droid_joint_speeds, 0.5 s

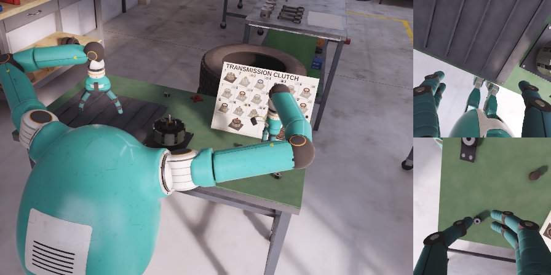R joints 94 99 -64 98 104 -93 7, 466 -438 115, 0 0 -100, 96 29 0, 31, tips 0 -25 146, 12 23 147, -12 23 147. L joints 108 81 -56 125 -67 100 6, 382 210 168, 0 -1 -100, 39 -92 1, 126, tips 0 75 145, 12 -74 146, -12 -74 146. Torso joints 416. Base. Camera -718 -490 945, 80 20 -57, 29 -95 8

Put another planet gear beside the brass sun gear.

[-0.26, 0.10, -0.09, -0.12, -0.02, 0.30, -0.26, 0.75, 0.000, 0.000, 0.000, 0.000, 0.000, 0.000, 0.000, 0.000, 0.000, 0.00, 0.00, 0.00, 0.00, 0.00, 0.00, 0.00, 0.00, 0.000, 0.000, 0.000, 0.000, 0.000, 0.000, 0.000, 0.000, 0.000, 0.000, 0.000, 0.000, 0.000]
